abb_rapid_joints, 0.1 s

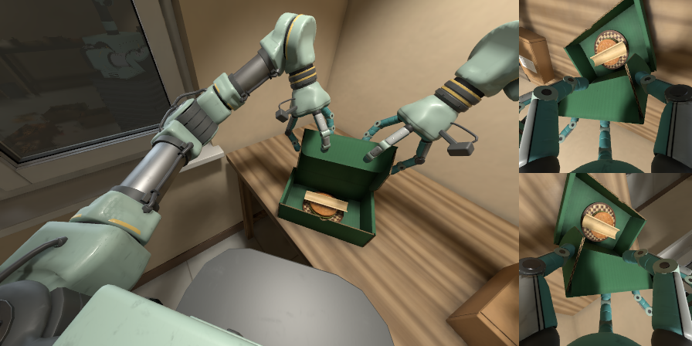R joints 98 42 -72 92 -103 114 118, 504 -153 227, -4 44 -90, 17 89 42, 80, tips 0 -57 146, 32 18 145, -43 26 146. L joints 90 13 -56 76 -128 130 107, 519 -17 227, -13 -41 -90, 3 91 -42, 78, tips 0 55 146, 32 -18 145, -42 -26 146. Torso joints 256. Base. Camera 105 22 495, 68 20 -70, 29 -96 0
T_ROB_R: MoveAbsJ [98.0,41.8,-71.9,91.8,-103.4,113.9,117.9], vmax, fine, tool0;
T_ROB_R: g_MoveTo 79.6;
T_ROB_R: Set_thumb [0.0,-56.7,146.4];
T_ROB_R: Set_index [31.9,18.3,145.4];
T_ROB_R: Set_middle [-42.9,25.6,146.4];
T_ROB_L: MoveAbsJ [89.8,12.9,-56.1,76.3,-127.7,130.4,107.5], vmax, fine, tool0;
T_ROB_L: g_MoveTo 78.1;
T_ROB_L: Set_thumb [0.0,55.2,146.4];
T_ROB_L: Set_index [31.6,-18.0,145.2];
T_ROB_L: Set_middle [-42.4,-25.7,146.3];
Set_torso [256.0];
Set_base [0.0,0.0,0.0];

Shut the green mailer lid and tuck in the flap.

T_ROB_R: MoveAbsJ [94.8,45.4,-68.3,100.7,-102.9,108.9,120.7], vmax, fine, tool0;
T_ROB_R: g_MoveTo 81.4;
T_ROB_R: Set_thumb [0.0,-55.8,146.4];
T_ROB_R: Set_index [34.6,19.8,145.4];
T_ROB_R: Set_middle [-43.8,25.6,146.4];
T_ROB_L: MoveAbsJ [85.6,15.7,-52.5,87.3,-128.1,127.5,111.0], vmax, fine, tool0;
T_ROB_L: g_MoveTo 81.1;
T_ROB_L: Set_thumb [0.0,56.1,146.5];
T_ROB_L: Set_index [35.2,-20.1,145.7];
T_ROB_L: Set_middle [-43.5,-26.2,146.3];
